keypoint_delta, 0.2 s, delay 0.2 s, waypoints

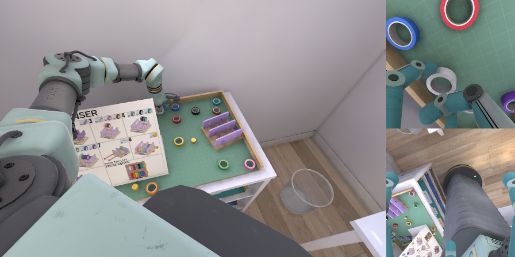R 441 142 30, 0 100 0, -58 -1 -82, 142, tips 0 -82 147, 71 41 147, -71 41 147. L -159 635 603, -3 99 10, 29 11 -95, 44, tips 0 -28 102, 27 -14 147, -27 -14 147. Base. Head 29 52. Camera 685, 0 79 62, 100 0 0

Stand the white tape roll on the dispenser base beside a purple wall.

R501500500499501498498499499i500500500m500500500 L539470483524499515475504474t500500501i498500499m502500499 B500500500 E500500
